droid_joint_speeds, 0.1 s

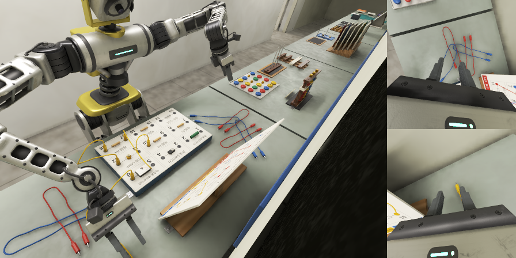R joints 95 61 -124 99 22 -31 -81, 587 -334 884, 80 2 -60, -11 -98 -17, 39. L joints 133 64 -117 127 86 -103 -64, 379 329 1060, 24 41 -88, 86 -50 0, 37. Torso joints 392. Base. Camera 779 -411 1470, -44 60 -67, 74 66 11

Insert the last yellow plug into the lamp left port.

[-0.28, -0.11, 0.03, -0.33, -0.55, 0.29, -0.13, 0.65, 0.00, 0.00, 0.00, 0.01, 0.00, 0.00, 0.01, 0.67, 0.001, 0.000, 0.000, 0.00]
